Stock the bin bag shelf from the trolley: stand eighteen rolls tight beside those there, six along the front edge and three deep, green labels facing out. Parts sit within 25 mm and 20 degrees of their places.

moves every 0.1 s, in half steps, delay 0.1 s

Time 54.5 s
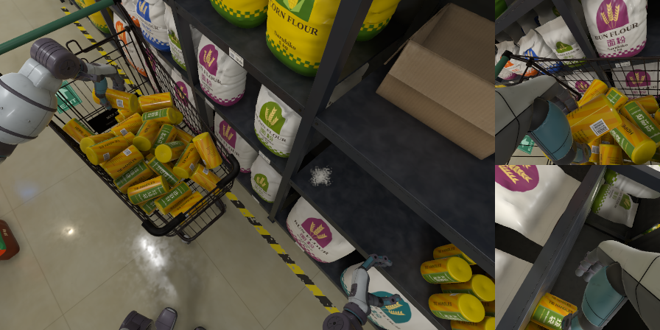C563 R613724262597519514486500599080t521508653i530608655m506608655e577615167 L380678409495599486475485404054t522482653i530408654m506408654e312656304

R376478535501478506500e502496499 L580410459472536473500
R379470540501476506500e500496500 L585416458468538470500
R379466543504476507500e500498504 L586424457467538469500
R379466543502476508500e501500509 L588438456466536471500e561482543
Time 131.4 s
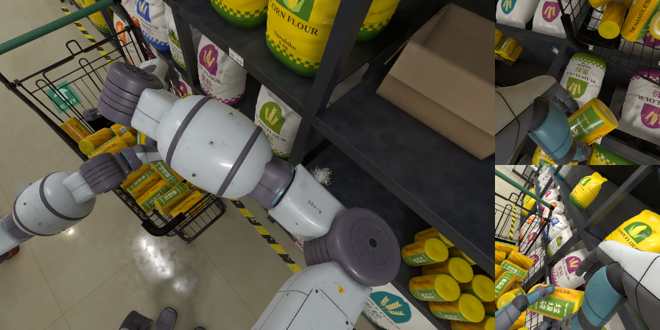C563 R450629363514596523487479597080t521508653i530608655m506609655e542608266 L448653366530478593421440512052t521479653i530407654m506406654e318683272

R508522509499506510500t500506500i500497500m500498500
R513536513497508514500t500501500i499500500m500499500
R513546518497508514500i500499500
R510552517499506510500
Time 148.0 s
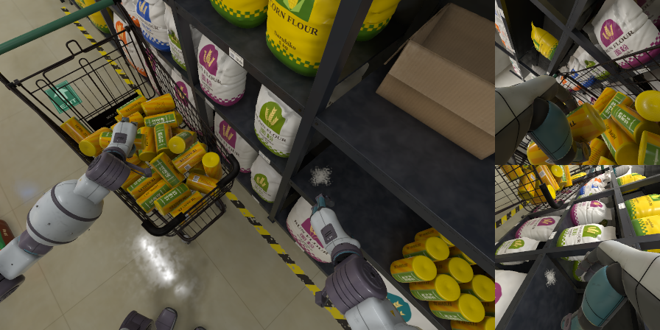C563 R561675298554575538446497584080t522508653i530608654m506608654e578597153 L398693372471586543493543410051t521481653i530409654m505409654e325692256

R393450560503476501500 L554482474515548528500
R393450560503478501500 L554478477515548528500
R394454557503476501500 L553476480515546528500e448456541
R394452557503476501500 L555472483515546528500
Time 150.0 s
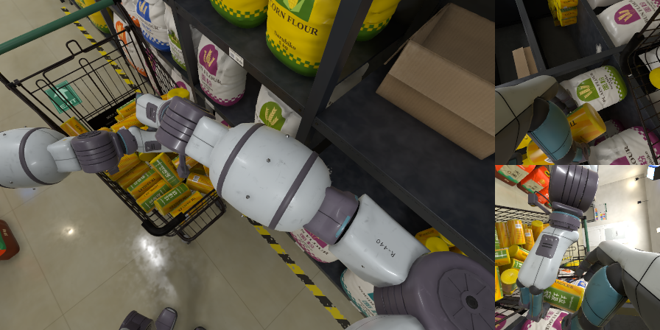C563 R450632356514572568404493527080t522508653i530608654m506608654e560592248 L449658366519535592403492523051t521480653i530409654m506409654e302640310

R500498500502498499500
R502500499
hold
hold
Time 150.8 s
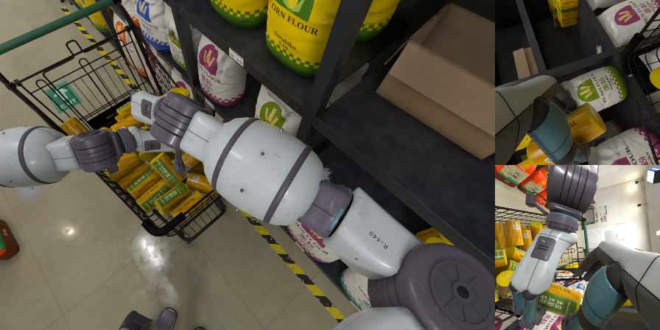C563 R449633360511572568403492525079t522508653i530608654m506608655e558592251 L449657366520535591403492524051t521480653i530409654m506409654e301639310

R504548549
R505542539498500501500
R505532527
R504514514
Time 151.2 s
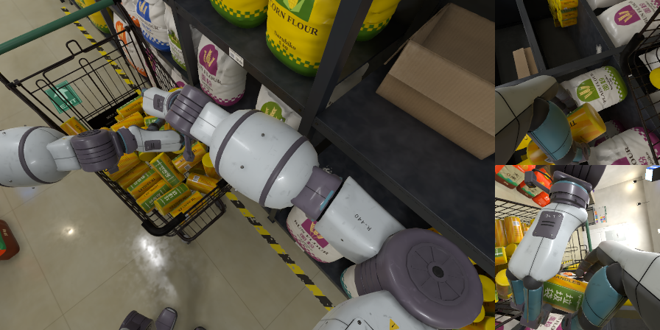C563 R450641369510574567403491524079t522508653i530607654m506607655e556595254 L449657366520535591403492524051t521480653i530409654m506409654e301639310

R502506503
L500500500
hold
Rt500502500i500497500m500498500
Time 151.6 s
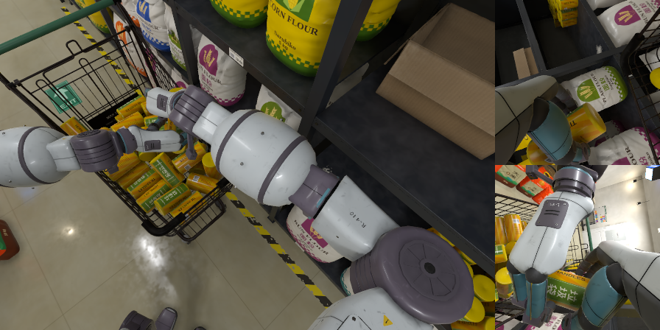C563 R450643371510574567404490524079t522508653i530607654m506607655e555596255 L449657366520535591403492524051t521480653i530409654m506409654e301639310

Rt500506500i500494500m500495500
Rm500495500
Rt500505500i500495500m500495500
Rt500504500i500495500m500495500
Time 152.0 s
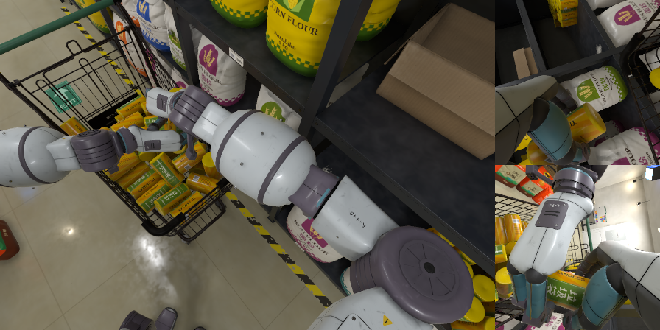C563 R450643371510574567404490524068t522514653i530601654m506602655e555596255 L449657366520535591403492524051t521480653i530409654m506409654e301639310

Rt500504500i500495500m500495500
Rt500504500i500495500m500495500
Rt500504500i500495500m500495500
Rt500504500i500500501m500495500
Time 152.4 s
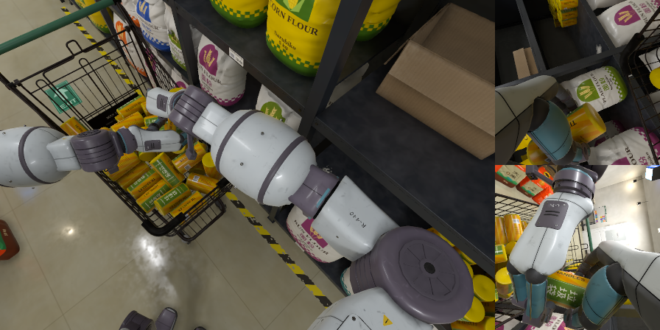C563 R450643371510574567404490524057t522518653i530596654m506596655e555596255 L449657366520535591403492524051t521480653i530409654m506408654e301639310

Rt500504500i500501500m500495500
Rt500499500m499500500
Rt500507499i500493499m500497499
Rt501516497i500488498m500494498
Rt501524496i500484498m501491498
Rt501522496m500492498
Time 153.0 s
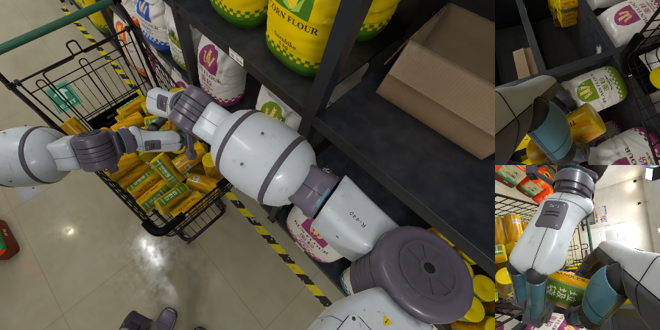C563 R450643371510574567403490524052t522522653i530594654m506594654e555596255 L449657366520535591403492524051t520480653i530409654m506408654e302639310

Rt501523496i499484497m500490498
hold
hold
Lt502480497i500514498m500508498
Lt502485498i500510498m500506498
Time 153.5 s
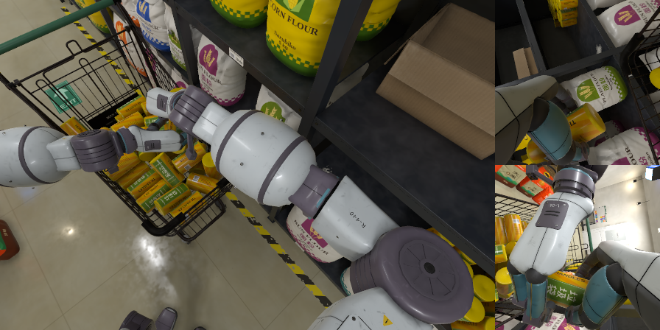C563 R450643371510574567404490524049t521523653i529592654m505592654e555596255 L449657366520535591403492524049t520479653i530410654m506409654e301639310

Lt501495500i500503500m500502500
R500498500 L501498497t500501500i499500500m500499500
L500498496i500499500
Lm500499500
Lt500500499i500499500m500499500
L499498498t500502500i500497500m500497500
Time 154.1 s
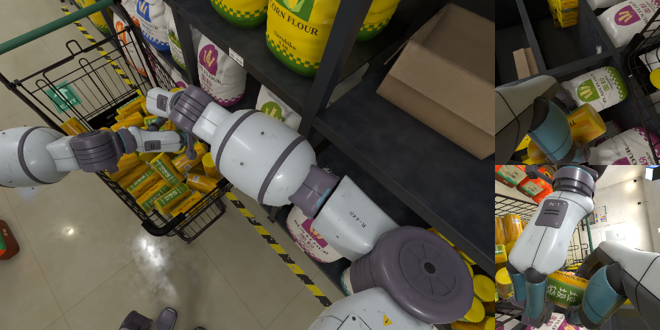C563 R450643371510574567403491524050t522522653i529592654m505592654e555596255 L449657366520535591403492524053t520481653i530408654m506407654e301639310

Lt500506500i500492500m500491500
Lt501509501i500487500m500489500
L501500497t501510501i500487500m500488500
Lt501510500i500488500m500489500
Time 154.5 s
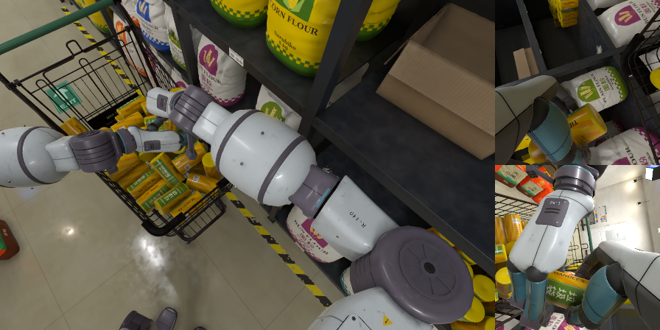C563 R450643371510574567404491524050t522522653i529592654m505592654e555596255 L449657366520535591403492524067t520487653i530400655m506399654e301639310

Lt501508500i500492500m500491500
R502498503 L499498494t500504500
R518494517 L494490475t500502500
R535492530 L488482456
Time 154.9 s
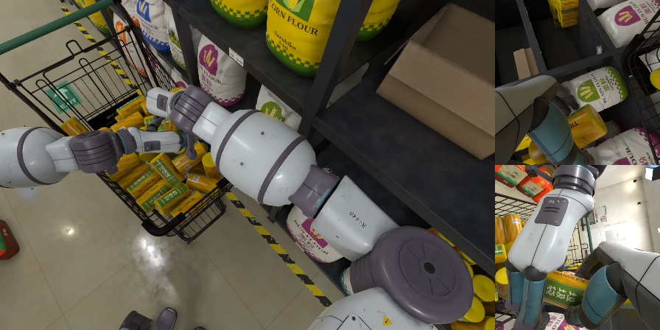C563 R450643371510574567404490524050t522522653i529592654m505592654e555596255 L449657365520535591403492524089t521497653i530388655m506387654e301639310

R562494533502504499500 L479480442494500506500
R585500521502508499500 L469488441487502513500
R602514483501514497500e542502442 L452512471474504523500
R607528445502520496500e554520416 L433534501464504533500
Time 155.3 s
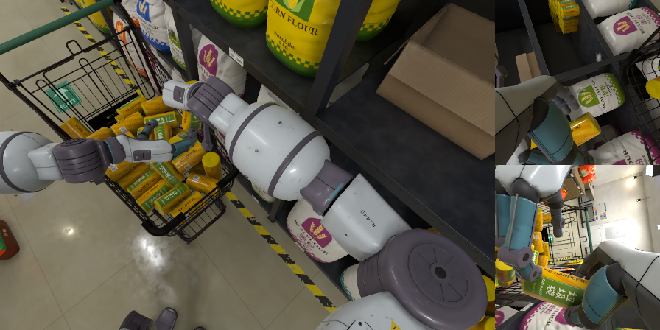C563 R462643377512573567404491527050t522522653i529592654m505592654e557593252 L444654354519540590404489525090t521497653i530387655m506387654e297636309

R607538426502522496500 L408544499459504536500
R605536427502522496500 L391546482459506536500
R603536426503524493500 L383548468461506535500
R602538425503524493500 L383552461464504533500
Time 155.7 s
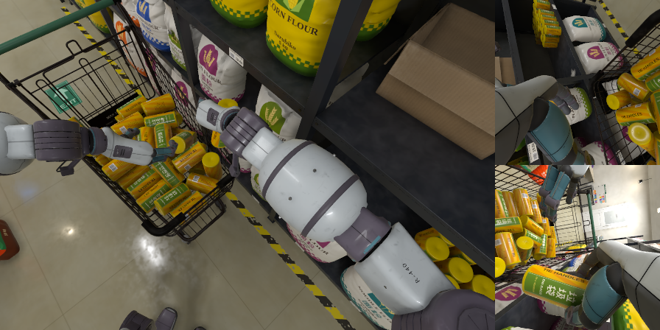C563 R486650364524572565409493541050t522522653i529592654m505592654e569599233 L426664351509565575410474534090t521497653i530387655m506387654e287618309

R602542425503526493500 L390562461466504532500
R603542426503526493500e525526398 L397570473467506531500
R603544426501526495500 L410584505469506530500
R604546428501526495500 L422596540471506529500
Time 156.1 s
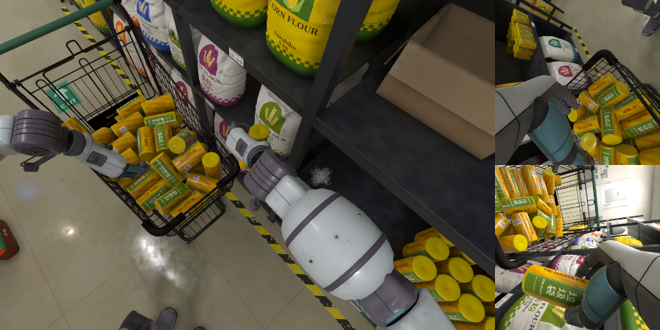C563 R508658348539569562418495557050t522522653i529592654m505592654e576607210 L403677343496582557419464546090t521497653i530387655m506387654e278608303

R601550427502528492500 L433602564474506527500
R599548428504530491500 L443598572479504524500e535532528
R598546427504530491500 L453588568484504519500
R597548425502530492500e502504422 L462576560486504515500
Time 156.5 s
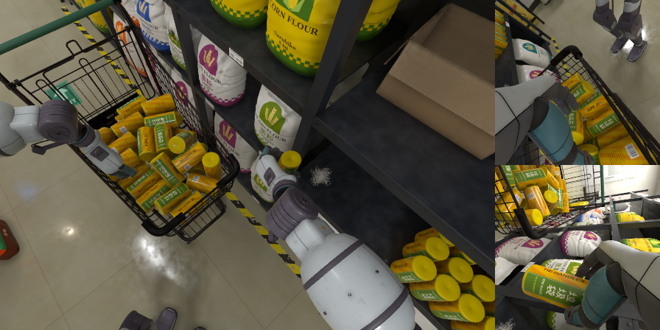C563 R531668333554565553431497572050t522521653i529592654m505592654e578612189 L387698353482589542429459557090t521497653i530387655m506387654e281613306

R597550425502530492500e500500430 L470560546489502513500
R596552426503530489500e496504435 L478544537493502511500
R594554424503532489500e494506443 L486524520
R596554426503532489500 L495508508
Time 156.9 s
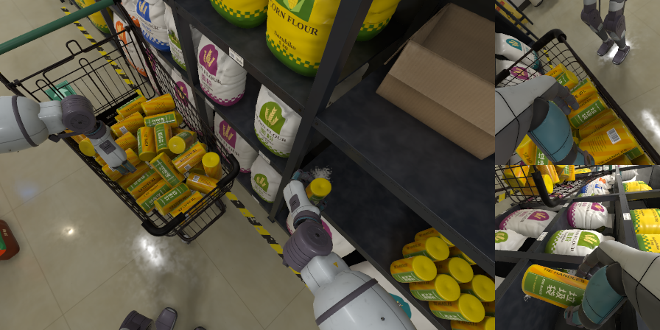C563 R556680314570560539451500587050t522521653i529592654m505592654e578613170 L380712364474590534434458563090t521497653i530387655m506387654e289619310

R593558425503534489500
R593558425503536489500
R590562425502536487500
R589564427502538487500e493518488
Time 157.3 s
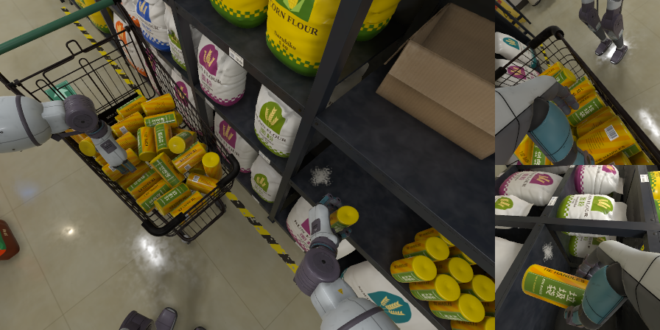C563 R574691300580555524471500596050t522521653i529592654m505592654e577615164 L380712364474590534435457562090t521497653i530387655m506387654e289619310

R582570427501540486500e492528502
R582572434502542485500e490538515
R589564470502534487500 L500500500
R602544513499524491500t500524495m500492498
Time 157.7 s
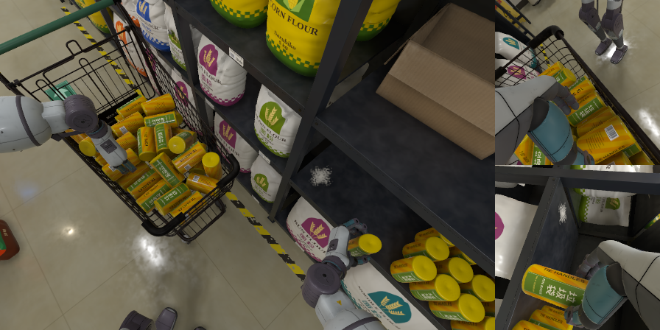C563 R596707282589545498503500600050t522521653i529592654m505592654e574622164 L380712364474590535435457562090t521497653i530387655m506387654e289619310

R610526550
R610516574499504498500
R608508582e497520569
R602508581e496516575
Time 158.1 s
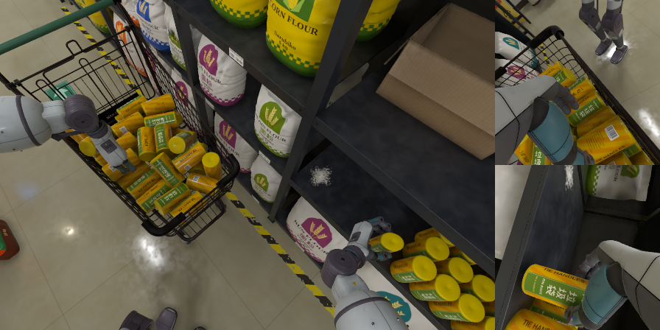C563 R619713293590542490511500599050t522521653i529592654m505592654e573629176 L380712364474590535435457562090t521497653i530387655m506387654e289619310

R594504574e493514570
R579502565
R558504549
R542500538
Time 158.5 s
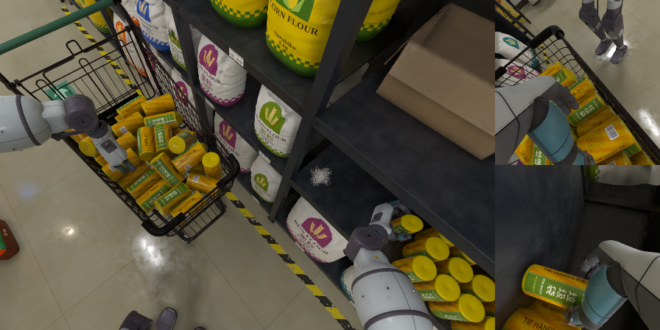C563 R638714307590542490512500599051t522521653i529592654m505592654e571632190 L380712364474590535435457562090t521497653i530387655m506387654e289619310

R522498522
hold
hold
hold
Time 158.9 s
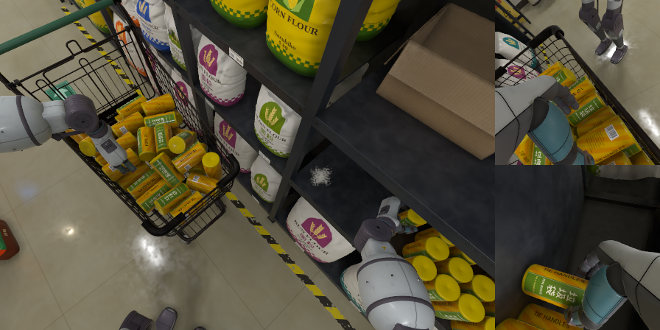C563 R642714311590543490511500599051t522521653i529592654m505592654e571633192 L380712364474590535435457562090t521497653i530387655m506387654e289619310

hold
R515498502499500498500 L497512507498498501500t500497500i500502500m500502500
R530498503498498497500 L495524510497498502500t500494500i500505500m500505500
R538500505498498497500 L493530511495498503500t500491500i500509500m500509500
R537504503498500497500 L493530511495498503500t500489500i500510500m500510500
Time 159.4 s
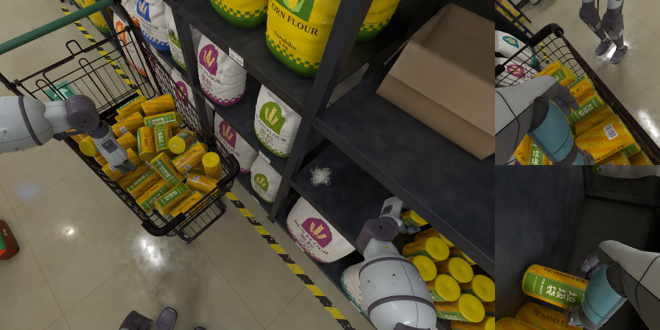C563 R647714311591541491510501599051t522521653i529592654m505592654e570633194 L379715365473590533434458562083t521494653i530390655m506390654e291621311

R530508503 L493530511497498502500t500499500i500501500m500501500
R519512500 L493530511497500502500t500494500i500504500m500502500
R509508499 L490528511t500500501i500502500m500501500
L492528510t500496500i500505500m500505500
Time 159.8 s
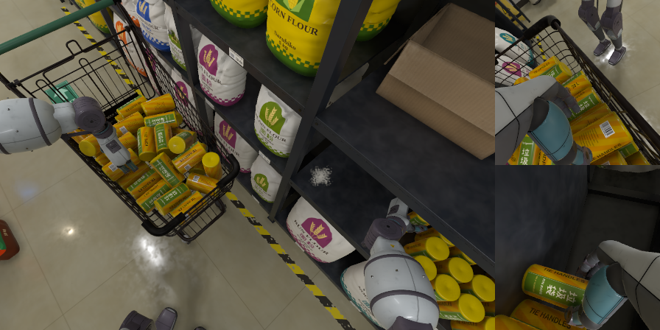C563 R653716312591540490511501599051t522521653i529592654m505592654e569635197 L377722368471591529435458563070t521487653i530397655m506395654e294624312

L491528508t500497500i500504500m500505500
L491528508
L490528511501498502500t500494500i500505500
L490528511t501486498i499510499m500505499
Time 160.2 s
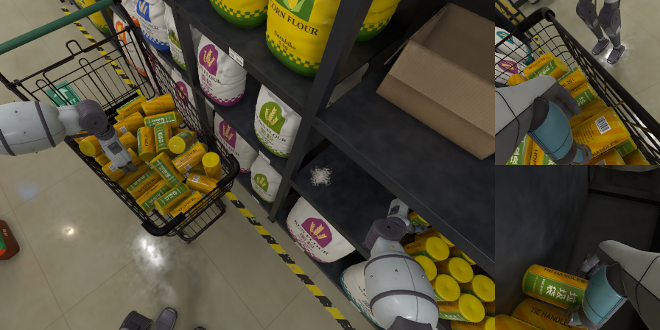C563 R653716312591540490510501599051t521521653i529592654m505592654e569635197 L375727369471591529435458563062t521484653i530401655m506400654e294626312

L491528508500500500500t500501500i499500500m499500500
L492524507t500504500i500496500m499500500
L496514505
L499504503
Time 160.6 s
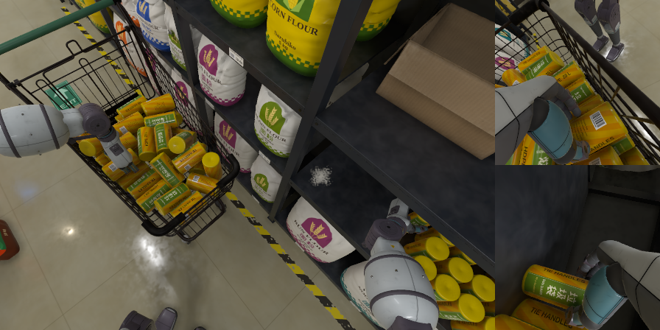C563 R653716311591540490510501599051t521521653i529592654m505593654e569635197 L373733371470591529435458563058t521481653i530403655m505402654e296629312

hold
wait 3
L500502500t500503500i500497500m500497500
L500504500t500507500i500493500m500493500
L498506501t500510500i500490500m500490500
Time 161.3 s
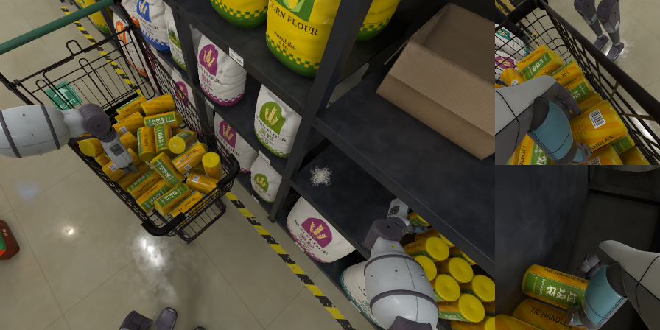C563 R653716312591540490510501599051t521521653i529592654m505593654e569635197 L373734372470591529435458563061t521483653i530401654m505401654e296629312

L497508502t500509500i500492500m500491500
L497508502500502500500i500495500
L498510501
L498510501
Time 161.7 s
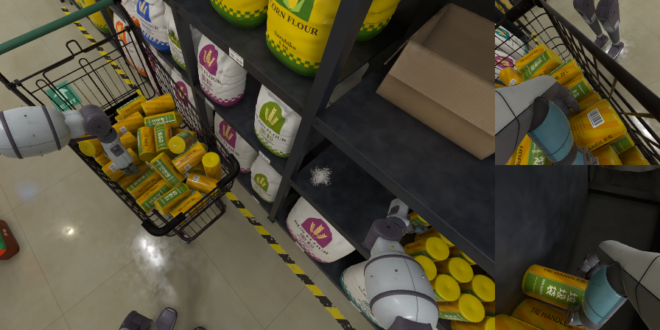C563 R653716312591540490510501599051t521521653i529592654m505593654e569635197 L373735372470591530435458564082t521493653i530391655m505391654e297630312

L497510502
L495510503
L495512503499502503500
L495510503
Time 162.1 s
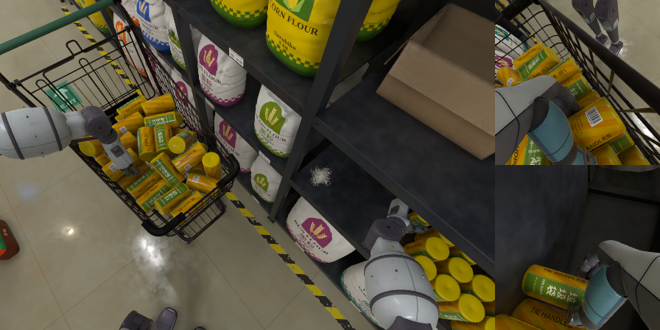C563 R653716312591540490510501599051t521521653i529592654m505593654e569635197 L372737372470591530435458564082t521493653i530391655m505390654e297630312

L497510502
L497510502
hold
hold
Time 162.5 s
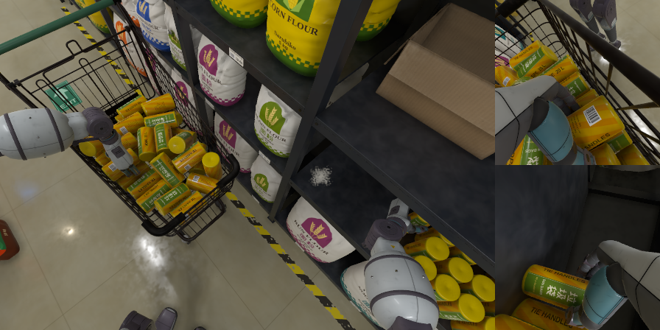C563 R653717311591540490510501599051t521521653i529592654m505593654e569635197 L372739373469590530436457564082t521493653i530391655m505390654e298631312

hold
Lt500501500
hold
hold
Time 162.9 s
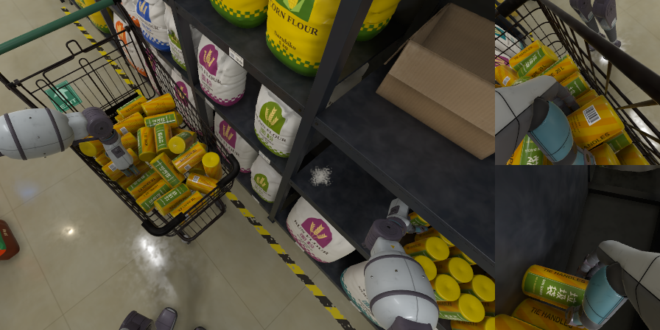C563 R653717311591540490510501599051t521521653i529592654m505593654e569635197 L371739373469590530436457564082t521494653i530391655m505390654e298631312

hold
Li500499500
hold
Lt501500500
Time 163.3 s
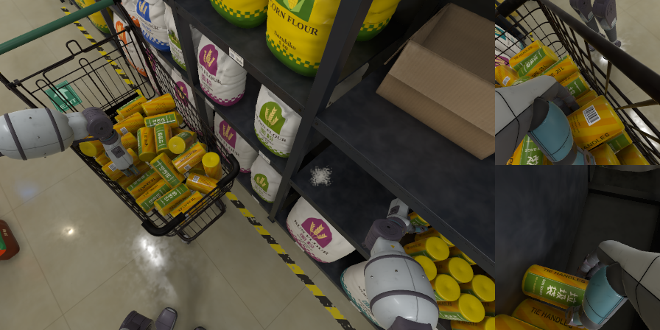C563 R653717311591540490510501599051t521521653i529592654m505593654e569635197 L371739373469590530436457564083t521494653i530391655m505390654e298631312

hold
hold
hold
Li500499500
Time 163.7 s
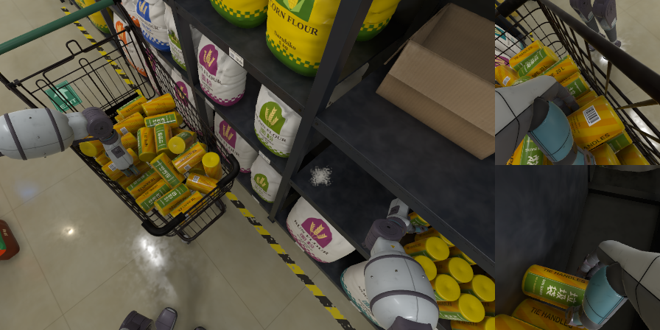C563 R653717311591540490510501599051t521521653i529592654m505593654e569635197 L371739373469590530436457564083t521494653i530391655m505390654e298631312

hold
hold
hold
hold
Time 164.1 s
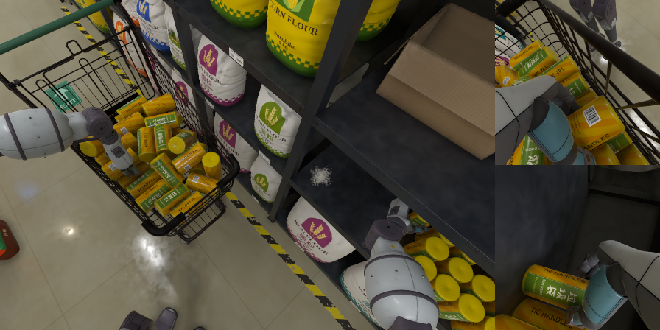C563 R653716311591540490510501599051t521521653i529592654m505593654e569635197 L371739373469590530436457564083t522494653i530390655m505390654e298631312

hold
hold
Li501499500
Lt500500501
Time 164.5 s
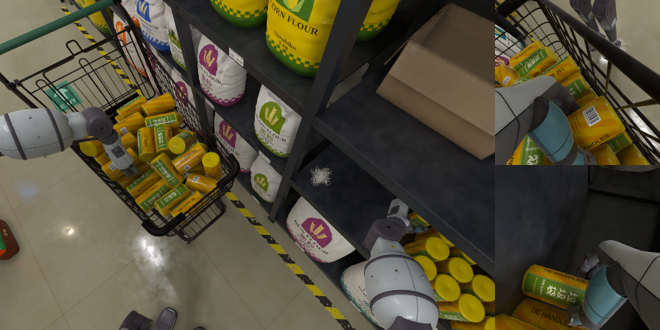C563 R653716311591540490510501599051t521521653i529592654m505593654e569635197 L371739373469590530436457564083t522494653i530390655m505390654e298631312

hold
hold
Lt499500500
hold
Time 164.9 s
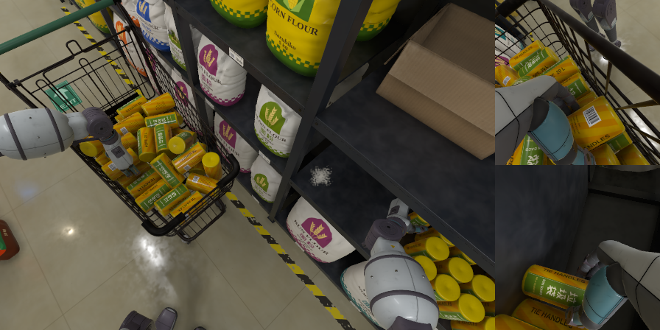C563 R653716311591540490510501599051t521521653i529592654m505593654e569635197 L371739373469590530436457564083t522494654i530390655m505390654e298631312

hold
hold
R500500500t501512498i500493499m500496499 Li500504500m501504500
Rt499500500i500499500m500499500 Lt500498499i499505500m500505500
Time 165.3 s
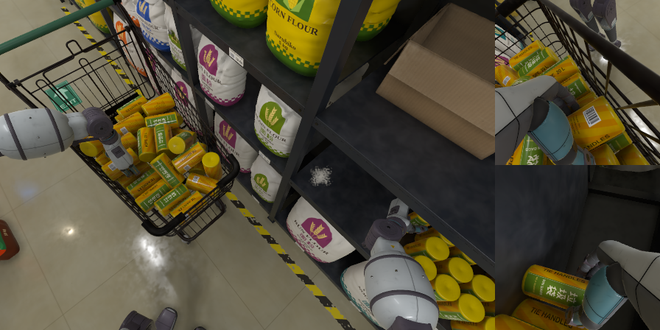C563 R653716311591540490510501599051t521521653i529592654m505593654e569635197 L371739373469590530436457564083t521494654i530390655m505390654e298631312

Rt500499500i500501500m500501500 Li499505500m500505500
Lt500497500i500505500m500505500
Rt500501500i500501500m500501500 Lt500495500i500505500m500505500
Rt500501500i500501500m500501500 Lt500494500i500505500m500505500
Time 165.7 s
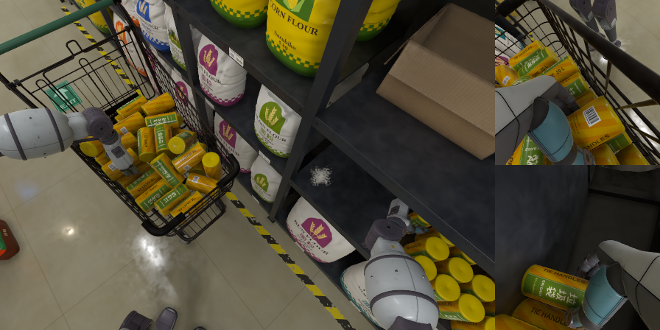C563 R653716311591540490510501599057t521517653i529594654m505595655e569635197 L371739373469590530436457564075t521492653i530396655m506397654e298631312

Rt500498500i500504500m500505500 Li500505500m500505500
Rt501495500i500509500m501510499 Lt501500500i500505500m501500500
Rt501491500i500514500m501513499 Lt500495500i500503500m500501500
Rt501489500i500510500 L498502501t501485499i500507499m500504499
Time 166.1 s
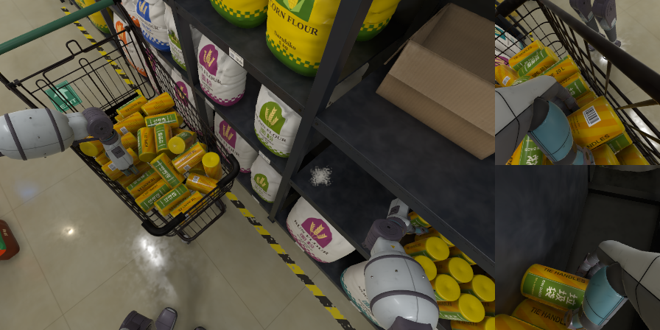C563 R653716311591540490510501599064t521515653i529599654m505600655e569635197 L371739373469590530436457564069t521489653i530400655m506400654e298631312

Rt500494500m500504500 Lt501476498i500513499m500507499
Rt500499500 Lt501476498i500515499m500508499
R491498501 Lt502475497i500517498m500511498
R472492500i500499500e507488489
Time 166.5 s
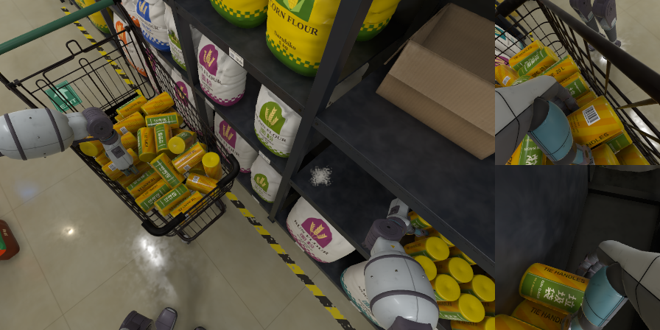C563 R652716311591540490510501599082t521506653i529609654m506608654e569635197 L371739373469591530436457564063t521484653i530401655m506401654e298631312

R449482500 Li500517497
R426474498
R407478481
R394484456
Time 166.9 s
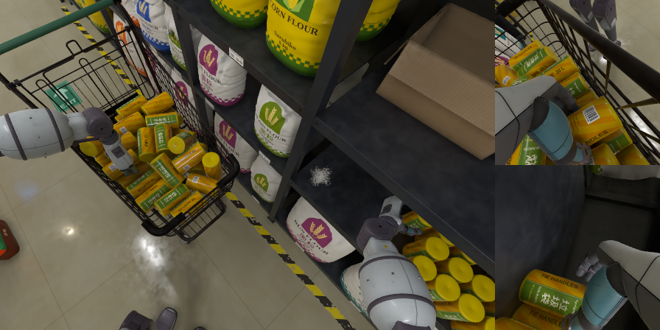C563 R642713311591540490510501599080t521507653i529608654m506608654e571633193 L371740373469591529436458564057t522481653i530404654m506403654e298632312

R391486435e513480432
R390488426e511478433
R390490426e506480440
R388490430e503486447
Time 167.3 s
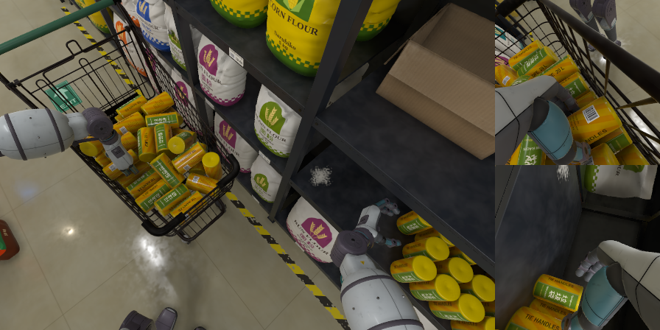C563 R619710299591540491510501600080t521507653i529608654m506608654e573629179 L371740373470591529436458564054t522480653i530405654m506405654e298632312

R386478454503498501500e501490462
R384468493508494505500e500498484 Lt501478497i499517498m500510499
R383454526510490508500e499502503
R385452541510488508500e498508515
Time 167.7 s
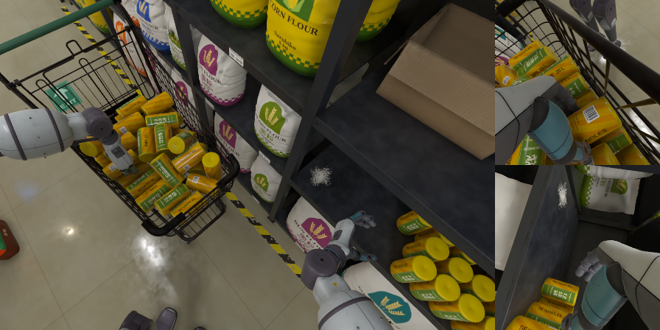C563 R595705290591542495507498600080t521507653i529608654m506608654e574626171 L371740373469590530436457564053t522479653i530406654m506405654e298632312

R385450546511488507500e497512523 L502490499
R386450548511486507500e496516528 L504470495
R387450545511486507500e495520531 L510440494
R389448544512486509500e492522537 L513410494e480458505
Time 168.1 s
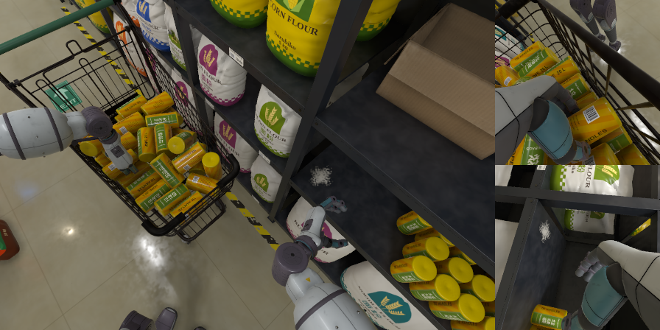C563 R567693301587548508496489599080t521507653i529608654m506608654e573629176 L372736372469591529436458564052t522479653i529407655m506407654e296629312

R387448545512486509500e490524541 L520388502e484454508
R387450545512486509500e487526548 L524376513e493458511
R389452544512488509500e485530553 L539394507492488498500e505474516
R389452544511486507500e483532557 L562432486481468493500e519496516
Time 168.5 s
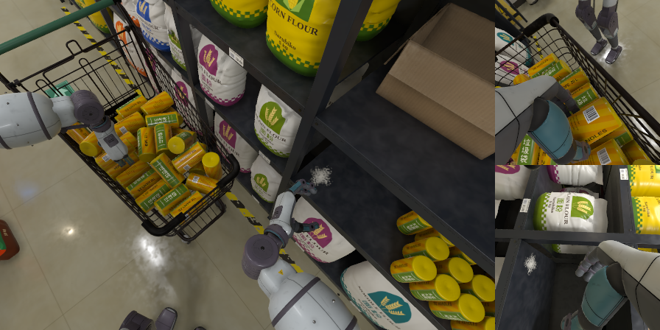C563 R545683309583552520488481597080t521507653i529608654m506608654e571633183 L375715373470590530436457564051t522479653i529407655m505407654e294622313

R387452545511486507500e479534562 L580466466475456489500e528514516
R388450547514486508500e475532567 L584474465473452490500e530518515
R387450545514486508500e472532570 L583472471472450492500e530518515
R388450542512486509500e467534573 L584464480470450490500e530518515
